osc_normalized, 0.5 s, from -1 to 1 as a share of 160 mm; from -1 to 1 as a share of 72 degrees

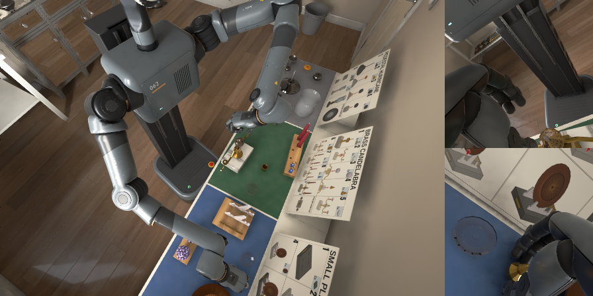R 713 -299 17, 0 0 -100, 98 19 1, 31, tips 17 23 124, 26 71 124, 6 70 124, -13 40 66. L 377 101 269, -1 0 -100, 90 43 -1, 45, tips 17 -16 124, 26 -77 125, 6 -78 125, -13 -40 67. Base. Camera 626 -284 996, -30 33 -89, 74 67 0

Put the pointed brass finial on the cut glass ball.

[0.000, 0.000, 0.000, 0.000, 0.000, 0.000, 0.62, -0.006, 0.007, 0.001, -0.003, -0.035, 0.000, 0.000, -0.044, 0.001, 0.000, 0.000, 0.000, 0.000, 0.000, 0.000, 0.000, 0.000, 0.000, 0.04, 0.000, 0.000, 0.000, 0.000, 0.000, 0.000, 0.000, 0.000, 0.000, 0.000, 0.000, 0.000, 0.000, 0.000, 0.000]
